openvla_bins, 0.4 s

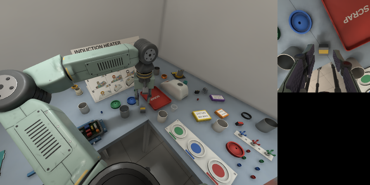R 22 37 527, 0 73 68, 100 -2 3, 40. Base. Camera 467, 0 -73 -68

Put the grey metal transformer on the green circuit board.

128 135 130 128 128 128 86 128 128 128
